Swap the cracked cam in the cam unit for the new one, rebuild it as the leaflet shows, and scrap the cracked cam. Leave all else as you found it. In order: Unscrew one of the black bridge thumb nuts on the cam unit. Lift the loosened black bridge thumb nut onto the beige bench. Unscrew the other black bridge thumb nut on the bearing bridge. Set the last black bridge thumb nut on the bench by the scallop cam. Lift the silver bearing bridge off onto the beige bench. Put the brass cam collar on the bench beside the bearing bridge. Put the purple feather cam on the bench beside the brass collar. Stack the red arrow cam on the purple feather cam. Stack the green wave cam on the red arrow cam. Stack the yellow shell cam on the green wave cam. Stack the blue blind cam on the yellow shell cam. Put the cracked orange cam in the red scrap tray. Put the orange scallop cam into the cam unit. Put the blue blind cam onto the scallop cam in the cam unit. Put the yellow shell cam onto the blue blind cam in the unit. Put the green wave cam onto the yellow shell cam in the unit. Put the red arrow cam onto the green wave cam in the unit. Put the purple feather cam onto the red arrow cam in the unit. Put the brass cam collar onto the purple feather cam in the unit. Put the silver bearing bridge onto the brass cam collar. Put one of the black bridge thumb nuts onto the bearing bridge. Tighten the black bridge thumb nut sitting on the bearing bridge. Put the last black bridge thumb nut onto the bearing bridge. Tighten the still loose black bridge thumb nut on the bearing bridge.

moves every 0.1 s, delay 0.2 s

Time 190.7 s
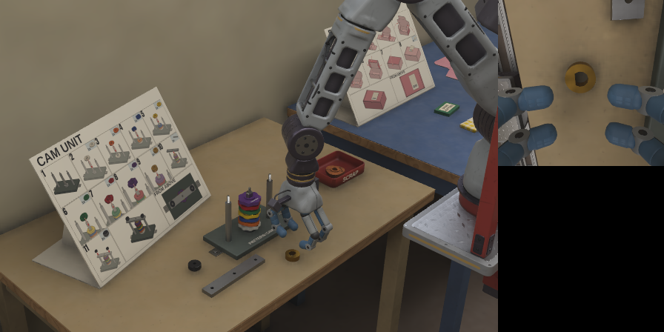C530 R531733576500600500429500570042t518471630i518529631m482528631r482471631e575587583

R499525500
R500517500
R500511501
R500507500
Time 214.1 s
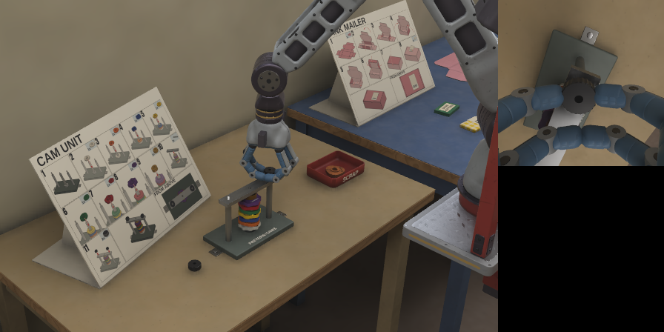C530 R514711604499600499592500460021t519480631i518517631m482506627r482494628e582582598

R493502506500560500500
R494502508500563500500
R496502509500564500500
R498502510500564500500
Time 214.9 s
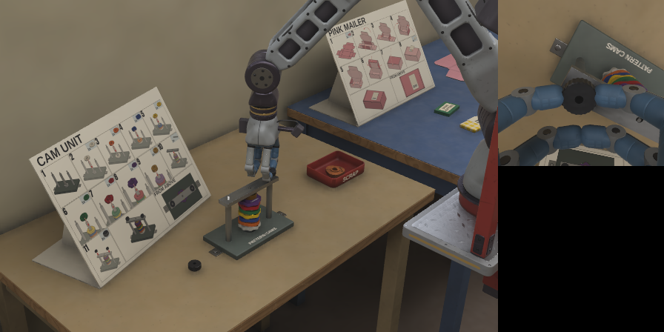C530 R512711610500600500446500416021t519480631i518517631m482506627r482494628e580584601

R508502507500563500500
R509502505500563500500
R510501502500563500500
R510501500500563500500
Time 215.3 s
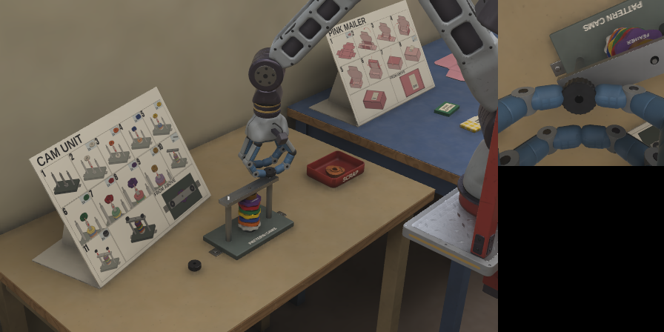C530 R514711612500600500402500479021t519480631i518517631m482506627r482494628e582583602

R510501498500563500500
R509501496500563499500
R508501494500563499500
R507502493501563500500
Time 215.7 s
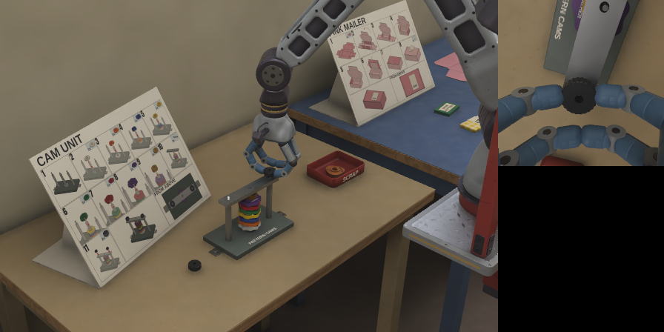C530 R519711611500600500430500572021t519480631i518517631m482506627r482494628e584581601

R505501492501563500500
R503501491500563500500
R501502490500563500500
R498501490500563499500
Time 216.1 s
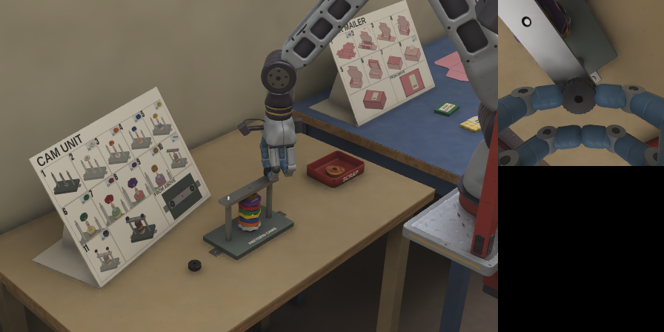C530 R520711608500600500501500600021t519480631i518517631m482506627r482494628e585580600

R496501491500563499500i501482490m500492495r500508495
R495502493500563500500t500509496i501486493m500494496r500506496
R493502494500563500500t500503499i500495498m500498499r500502499
R493501496500555500500t500500499i500500501m500501500r500499500
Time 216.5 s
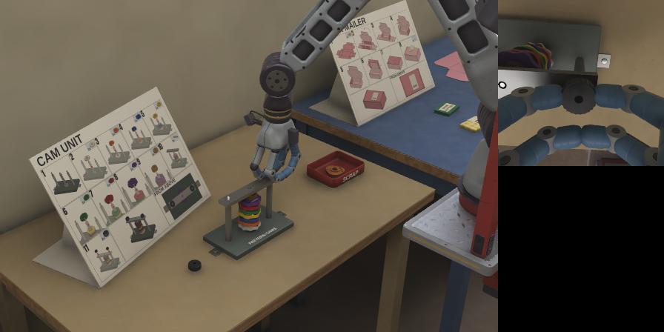C530 R519711605500600500579500562021t519480631i518517631m482506627r482494628e584581598

R498501499500514500500t500499500i500501500
R504501502500468500500m500501500r500499500
R507501504499443500500i500501500m500501500r500499500
R507501506499437500500t500498500i500503500m500503500r500497500
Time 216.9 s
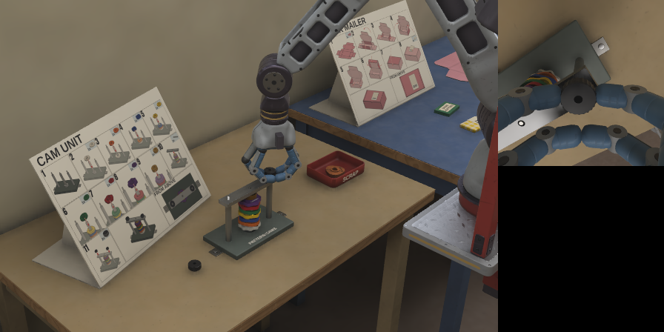C530 R518711604500600500586500552025t519478631i518519632m482508628r482492628e584581598

R505500508500437500500t500495499i500506499m500509501r500491501
R503500509500437500500t499492500i500509499m500515502r500485502
R502499509500437500500t499496500i500505499m500514502r500486502
R500498510500437500500t499500500i500501499
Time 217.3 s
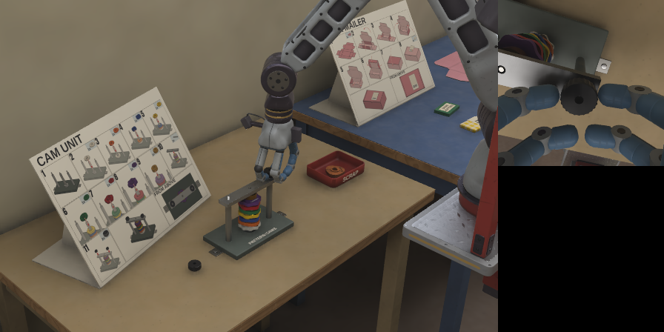C530 R520712607500600500513500599038t519472631i518526631m482518629r482482629e585580599

R497498509500437500500t500503500
R495500508500437500500t500503500m500502501
R494500507500437500500i500499500
R492500506500437500500
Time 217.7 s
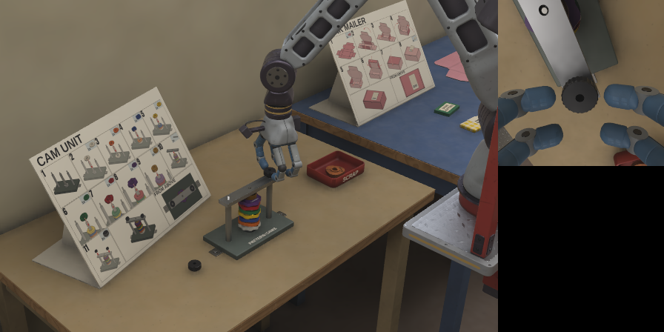C530 R519711611500600500431500572035t518474631i518526630m482524630r482476630e584581601

R491500504500437500500
R491501502500437500500
R490500500499437500500
R490500497499437500500
